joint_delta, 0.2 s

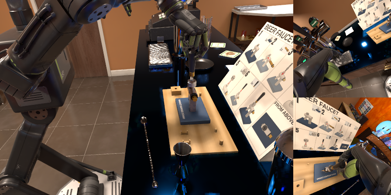R joints 130 23 -117 88 91 -91 101, 545 -158 1174, 0 1 -100, 71 -70 0, 17, tips 14 28 124, 24 59 125, 7 62 125, -10 43 56, -22 41 51. L joints 117 67 -59 127 101 -110 61, 322 262 1250, 0 0 -100, -100 0 0, 96, tips 15 12 123, 21 -106 124, 4 -106 125, -13 -107 122, -28 -104 102. Torso joints 440. Base. Camera 329 -750 1406, 8 85 -53, 99 -14 -8

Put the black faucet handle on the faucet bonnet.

R481398456360590377682485t504515496i498493497m499491496r499500500l501499501 L500500500500500501501500 B500500500
